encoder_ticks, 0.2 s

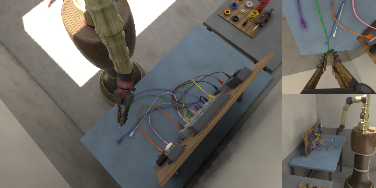R joints 8 3 86 82 44 -40 10, 514 -194 145, 51 -53 -68, 83 50 23, 12. Torso joints 417. Base. Camera 679 -134 1046, -25 12 -96, 55 83 -4
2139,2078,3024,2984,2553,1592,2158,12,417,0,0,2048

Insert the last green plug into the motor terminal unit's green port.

2087,2020,3012,3043,2499,1614,2133,0,417,0,0,2048
